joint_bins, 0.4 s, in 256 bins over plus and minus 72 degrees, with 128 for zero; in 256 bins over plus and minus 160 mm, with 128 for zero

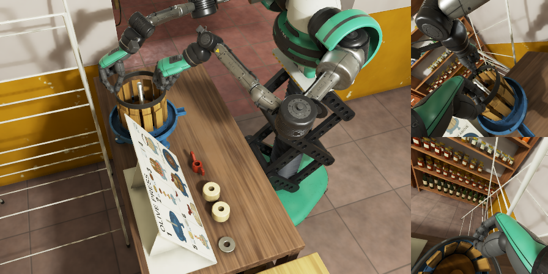R joints 82 10 -61 59 39 -75 62, 699 -26 221, 6 22 -97, 96 -27 0, 0, tips 15 39 124, 23 53 125, 7 53 125, -10 43 56, -22 42 51. L joints 79 35 -72 111 39 -75 58, 543 18 223, 20 -5 -98, -94 27 -21, 0, tips 14 -38 124, 23 -53 125, 5 -53 125, -10 -43 56, -22 -42 51. Torso joints 271. Base. Camera 758 940 1018, -25 -63 -74, -94 34 2

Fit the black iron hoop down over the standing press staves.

126 129 128 129 128 130 129 0 128 128 128 128 128 128 128 128 128 128 128 128 128 128 128 127 127 127 127 126 127 128 1 128 128 128 128 128 128 128 128 128 128 128 128 128 128 128 128 128 128 128
